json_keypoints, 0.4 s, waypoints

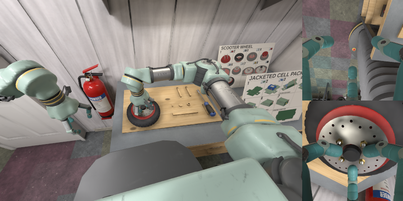R 464 -48 81, 14 -11 -98, 2 99 -11, 36, tips 0 -26 133, 22 14 133, -22 13 133. L 393 241 148, 1 0 -100, 54 -84 0, 70, tips 0 43 147, 37 -21 147, -37 -21 147. Base. Head -13 49. Camera 102 -15 562, 63 -14 -76, -22 -98 0
{"right": {"points": [447.4, -34.5, 198.7, 463.5, -75.7, 83.7, 464.9, -20.1, 77.6], "thumb": [0.0, -26.4, 133.1], "index": [22.3, 13.5, 132.9], "middle": [-22.1, 12.7, 132.6]}, "left": {"points": [392.7, 241.4, 268.4, 417.6, 203.5, 148.6, 369.1, 278.9, 148.3], "thumb": [0.0, 43.1, 146.6], "index": [37.1, -21.4, 147.0], "middle": [-36.7, -21.2, 146.8]}, "base": [0.0, 0.0, 0.000], "head": [-0.220, 0.861]}

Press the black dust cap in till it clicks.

{"right": {"points": [464.0, -48.1, 210.3, 464.1, -76.4, 90.3, 465.1, -20.3, 90.3], "thumb": [0.0, -26.3, 133.1], "index": [23.3, 12.5, 131.9], "middle": [-21.3, 12.1, 132.6]}, "left": {"points": [392.7, 241.3, 268.5, 417.7, 203.3, 148.7, 369.1, 278.9, 148.3], "index": [37.4, -21.5, 147.0], "middle": [-36.9, -21.0, 146.8]}}
